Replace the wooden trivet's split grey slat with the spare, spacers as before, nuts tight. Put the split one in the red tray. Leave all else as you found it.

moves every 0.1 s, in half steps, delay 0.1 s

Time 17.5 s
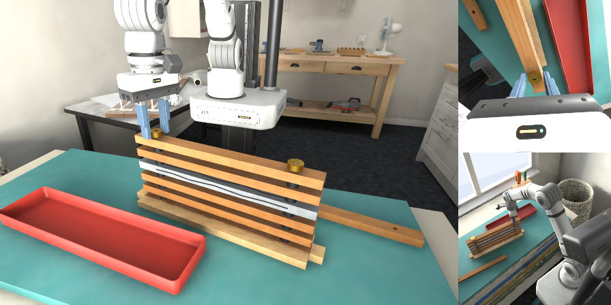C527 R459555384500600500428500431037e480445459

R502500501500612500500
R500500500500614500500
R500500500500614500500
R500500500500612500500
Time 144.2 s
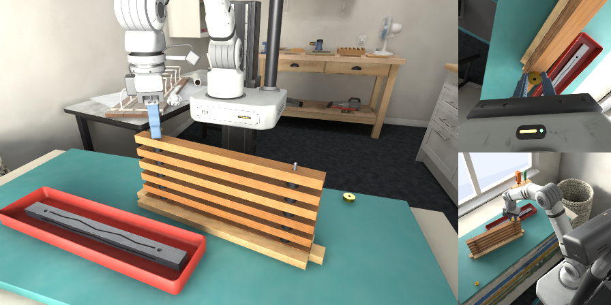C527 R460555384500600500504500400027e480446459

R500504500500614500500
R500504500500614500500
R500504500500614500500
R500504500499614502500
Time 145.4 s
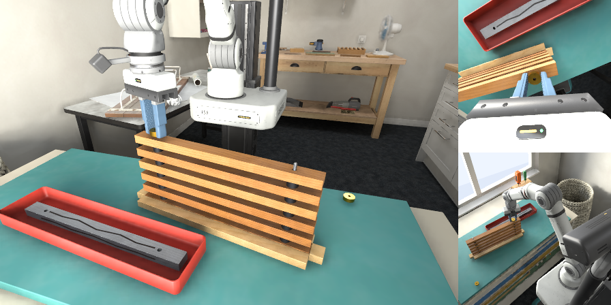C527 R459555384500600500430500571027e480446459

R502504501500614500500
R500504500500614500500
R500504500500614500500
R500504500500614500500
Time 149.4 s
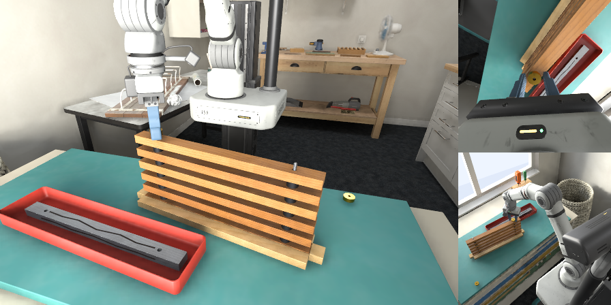C527 R460555384500600500537500407036e480446459

R500500500500476500500
hold
R500498500500500500464
R500500500
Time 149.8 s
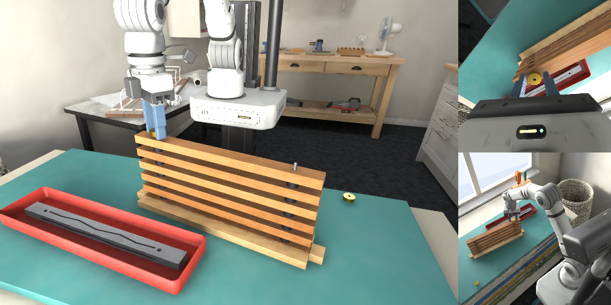C527 R460555384500600500563500422036e480446459

hold
hold
hold
hold
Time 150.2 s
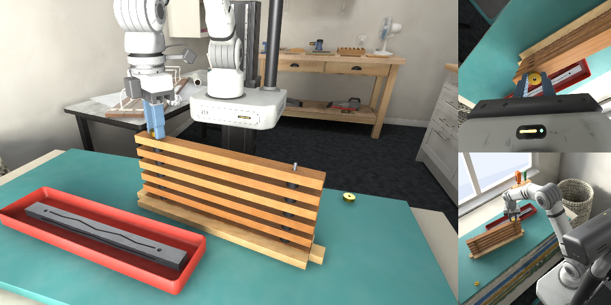C527 R460555384500600500563500422026e480446459

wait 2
R500500500500546500500
R500500500500594500500
R500500500500612500500
R500500500500612500500
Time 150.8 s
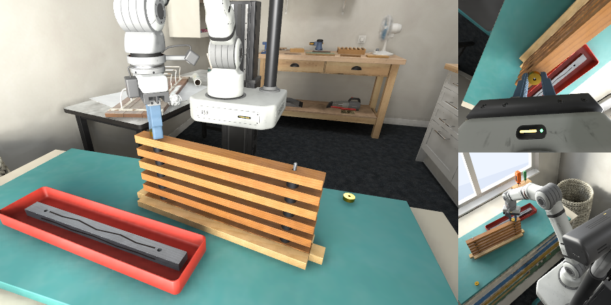C527 R460555384500600500533500406026e480446459

R500500500499612502500
R500500500499612502500
R500500500500612500500
R500500500498614499500
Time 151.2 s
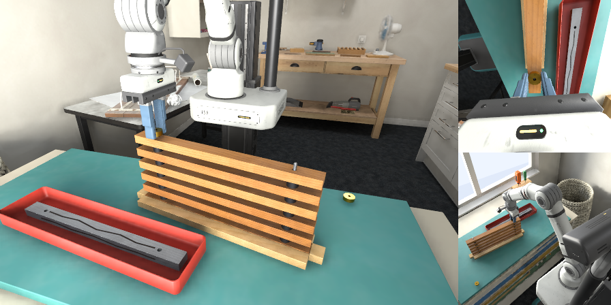C527 R460555384500600500453500412026e480446459

R500500500498614499500
R500500500500612500500
R500500500500612500500
R500500500500614500500
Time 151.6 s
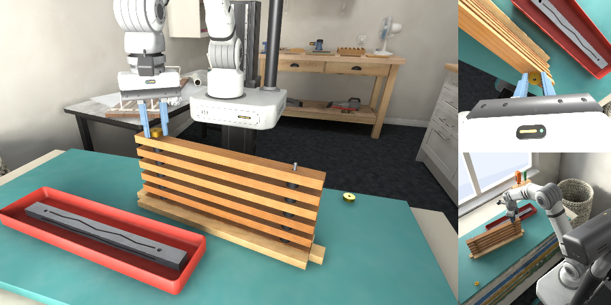C527 R460555384500600500401500486026e480446459

R500500500500614500500
R500500500500612500500
R500500500499612502500
R500498500499612502500
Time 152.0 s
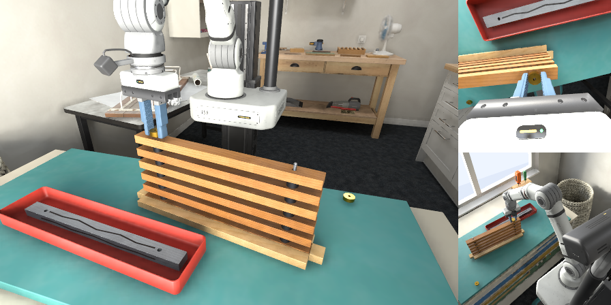C527 R460555384500600500417500556026e480446459

R500498500500612500500
R500498500500614500500
R500498500500614500500
R500498500500612500500
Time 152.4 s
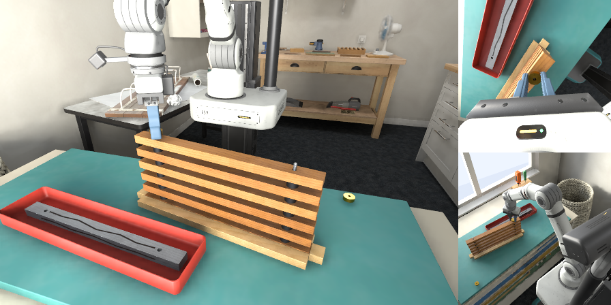C527 R459555384500600500486500599025e480446459

R500498500500612500500
R500498500499614502500
R500498500499614502500
R500498500499612502500
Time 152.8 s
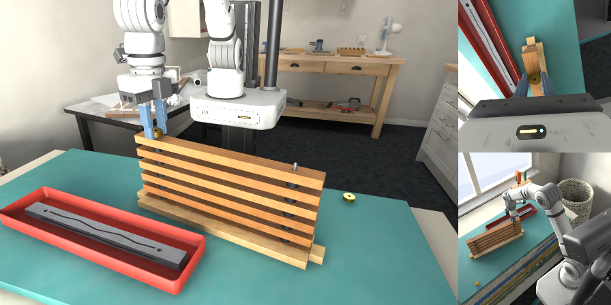C527 R459555384500600500564500577025e480446459

R500498500499612502500
R500498500499606502511
R500498500499566502500
R500498500499524502500
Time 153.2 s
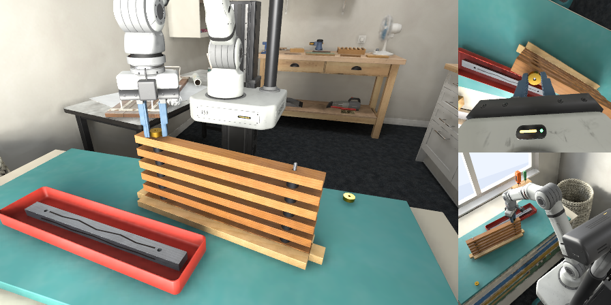C527 R460555384500600500600500499026e480446459

hold
hold
hold
R500500500500492500500
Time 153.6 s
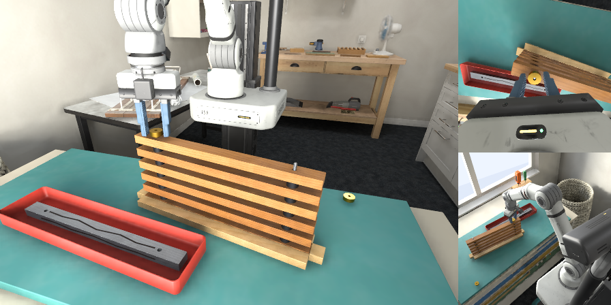C527 R460555384500600500600500495036e480446459

R500500500500454500500
R500500500500412500500
R500500500500392500500
R500500500500388500500
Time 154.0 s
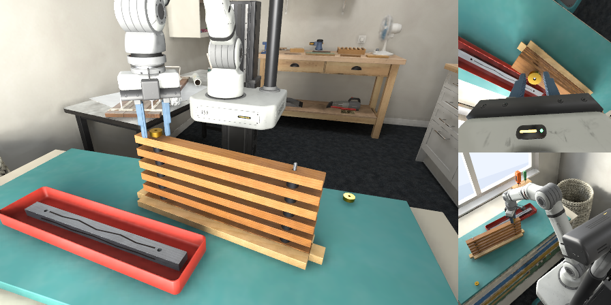C527 R460555384500600500593500538036e480446459

R499500502500386500500
R499500502500386500500
R500500500503388499500
R502500501502388501500
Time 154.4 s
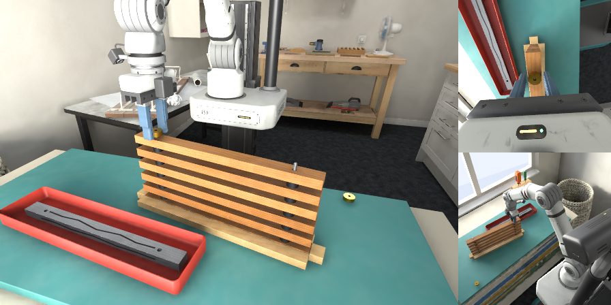C527 R459555384500600500524500597036e480446459

R500500500500388500500
R500498500500388500500
R500498500500388500500
R500500500500386500500
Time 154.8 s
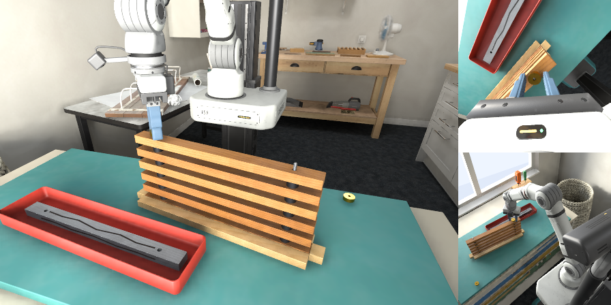C527 R459555384500600500444500583036e480446459

R500500500502386501500
R500500500502388501500
R500500500501388498500
R499500502501388498500
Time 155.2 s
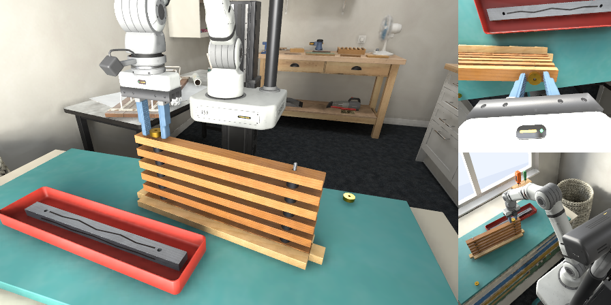C527 R460555384500600500403500524036e480446459

R500498500500388500500
R502498501500388500500
R502500501500386500500
R500500500500386500500
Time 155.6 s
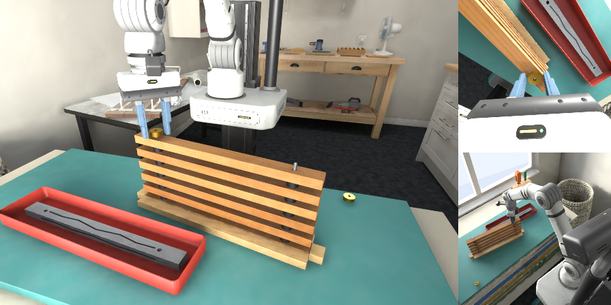C527 R460555384500600500423500436036e480446459

R500500500500388500500
R500500500500388500500
R500500500500388500500
R500498500500388500500
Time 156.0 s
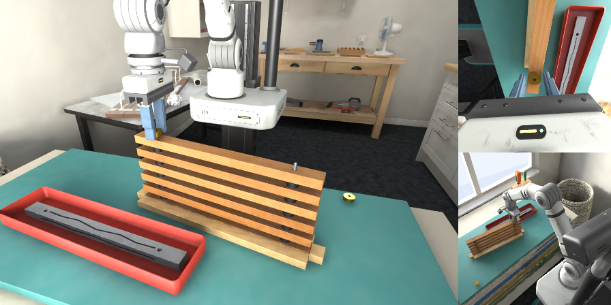C527 R460555384500600500496500400036e480446459

R500498500500388500500
R500500500500394500500
R500500500500432500500
hold
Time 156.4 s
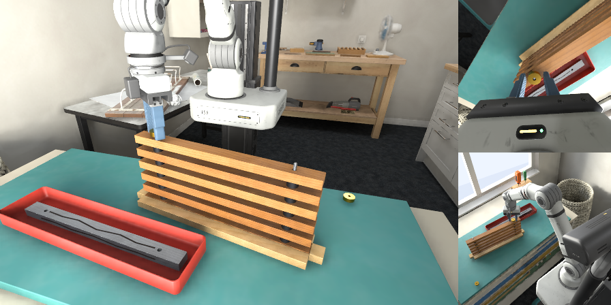C527 R460555384500600500559500419036e480446459

hold
R499500502500500500464
hold
hold
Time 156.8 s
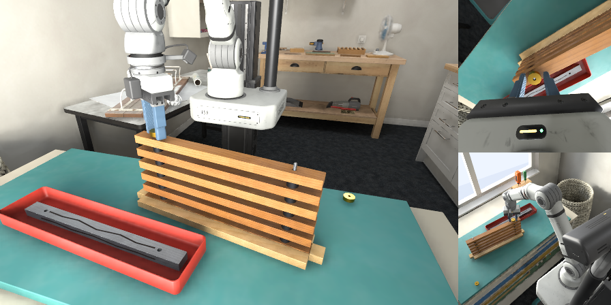C527 R459555384500600500563500422033e480446459

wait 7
R502500501
hold
hold
R502500501500546500500
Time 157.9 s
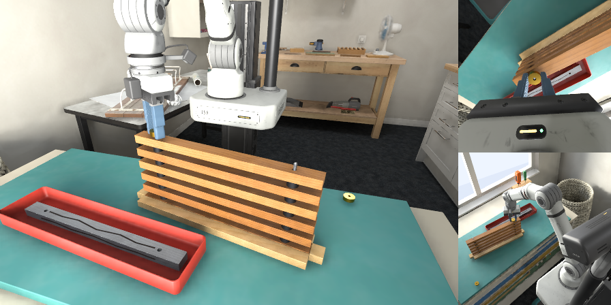C527 R459555384500600500563500422025e480446459

R502500501500594500500
R502500501500612500500
R500498500500612500500
R500498500500612500500
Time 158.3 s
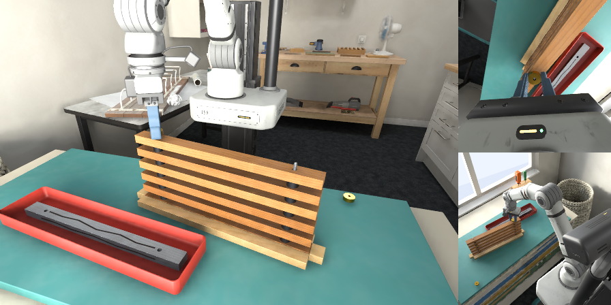C527 R459555384500600500514500401025e480446459

R500498500500614500500
R502498501499614502500
R502498501499612502500
R501498498499612502500
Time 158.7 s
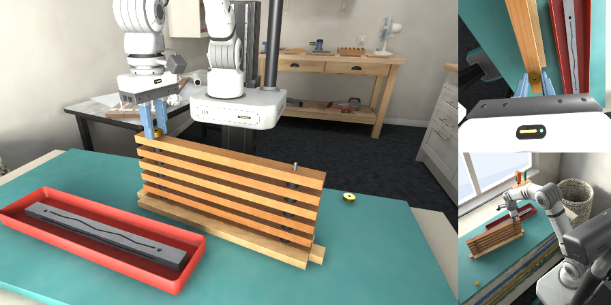C527 R460555384500600500435500424025e480446459

R501498498500614500500
R501498498500614500500
R500498500499612502500
R500498500499612502500
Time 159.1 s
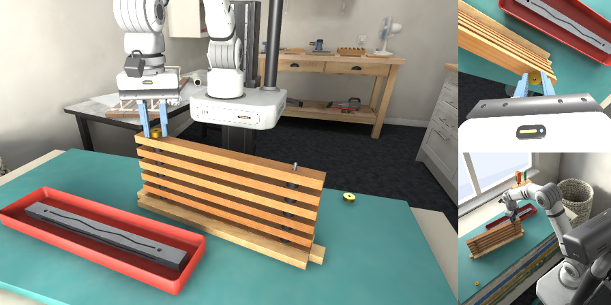C527 R460555384501600500400501497025e480446459

R500498500499612502500
R500498500499612502500
R500498500500612500500
R500498500500614500500
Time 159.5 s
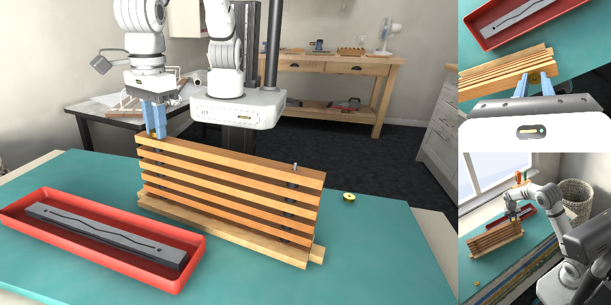C527 R460555384501600500438501579025e480446459

R500498500500614500500
R500498500500612500500
R500498500500612500500
R499498502500614500500
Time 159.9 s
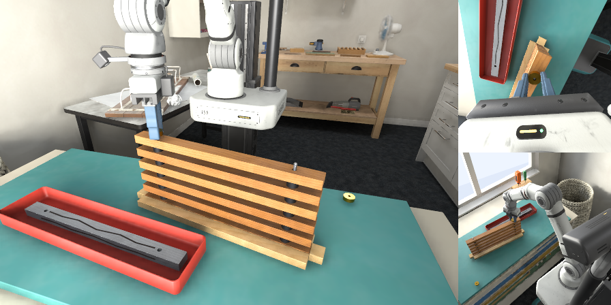C527 R460555384500600500517500599025e480446459

R499498502500614500500
R499498502500612500500
R499498502500612500500
R501498503500612500500
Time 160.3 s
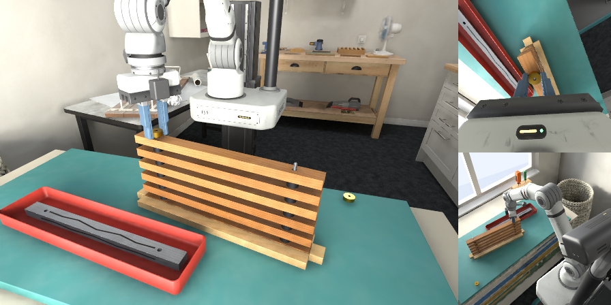C527 R460556384500600500578500562025e480446459

R501498503500606500511
R500498500500568500500
R500498500
hold
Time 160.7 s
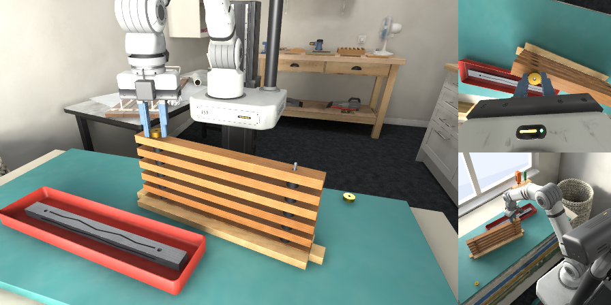C527 R460556384500600500600500497025e480446459

hold
hold
hold
hold
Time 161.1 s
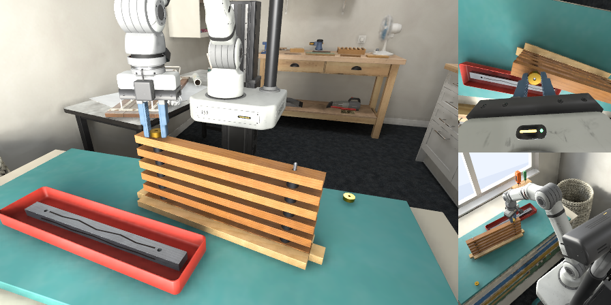C527 R460555384500600500600500495034e480446459

hold
hold
R500500500500492500500
R500500500500454500500
R500500500500412500500
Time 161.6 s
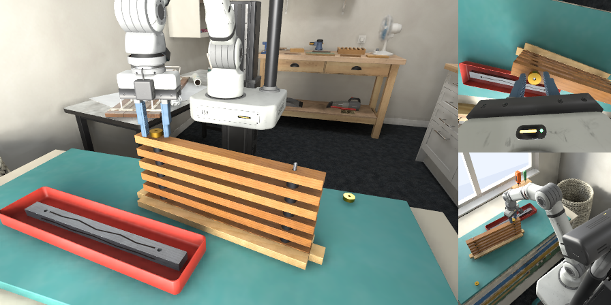C527 R460555384500600500600500498036e480446459

R501500503500392500500
R501498503500388500500
R500498500502388501500
R500500500502388501500
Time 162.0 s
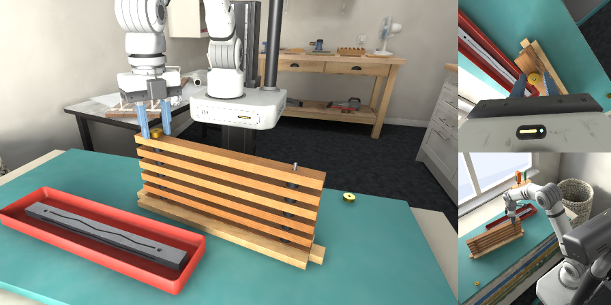C527 R460555384500600500576500565036e480445459

R500500500501388498500
R500500500501388498500
R500500500500386500500
R500500500500386500500
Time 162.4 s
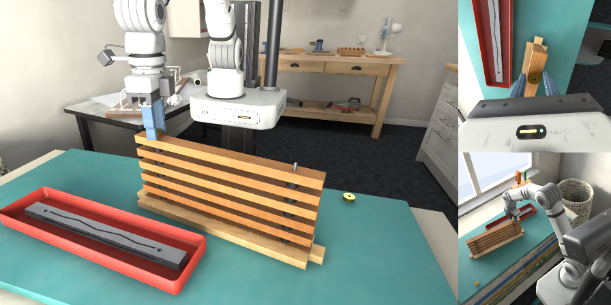C527 R460555384500600500493500600036e480446459

R500498500500388500500
R500498500500388500500
R500500500500388500500
R500500500500388500500
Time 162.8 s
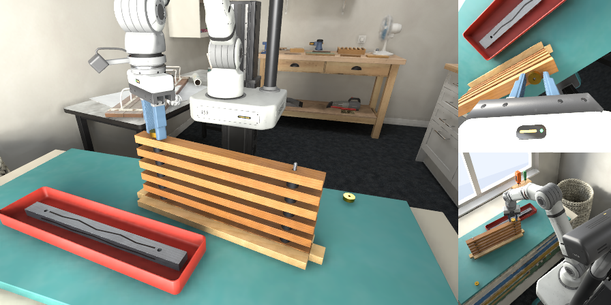C527 R460555384500600500421500562036e480446459

R500500500500388500500
R500500500500386500500
R500500500502386501500
R499500502502388501500
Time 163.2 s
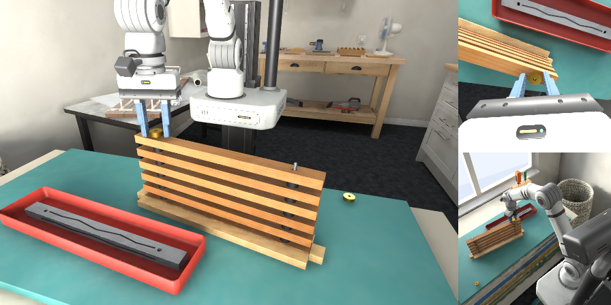C527 R460555384500600500400500493036e480446459

R502498501500388500500
R502498501500388500500
R500500500500388500500
R500500500500388500500
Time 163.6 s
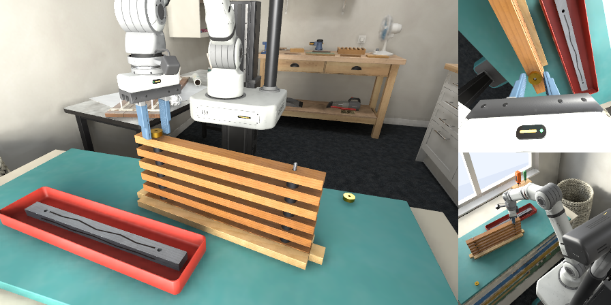C527 R460555384500600500447500415036e480446459

R500500500500388500500
R500498500500386500500
R500500500500386500500
R500500500500388500500
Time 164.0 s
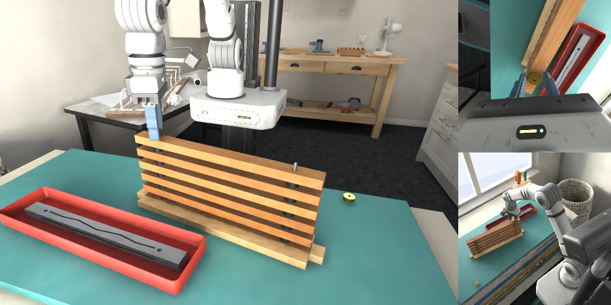C527 R460555384500600500527500404036e480446459

R499500502500388500500
R500498500500396500500
R500498500500434500500
R500500500500474500500
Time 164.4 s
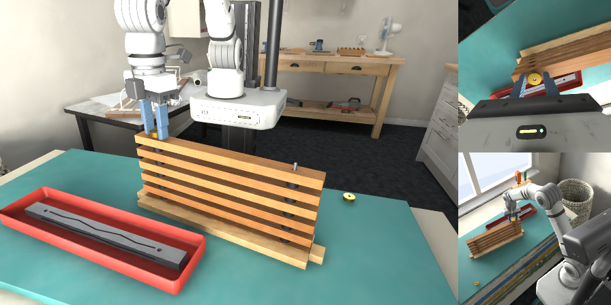C527 R460555384500600500586500450036e480446459

hold
R500500500500502500464
R500500500500502500500
hold
